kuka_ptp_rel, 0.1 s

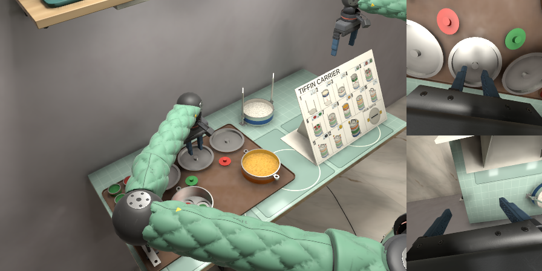R joints 112 69 -99 100 -81 100 -149, 732 -520 240, 0 0 -100, 1 100 0, 110. L joints 99 41 -104 96 -85 81 -131, 834 200 61, 0 0 -100, 7 100 0, 34. Torso joints 538. Base. Camera 65 690 946, 61 -42 -67, -62 -78 -8

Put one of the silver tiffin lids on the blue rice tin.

L: PTP_REL {A1 -0.54, A2 0.07, A3 -0.16, A4 0.02, A5 -0.45, A6 -0.47, A7 0.00}
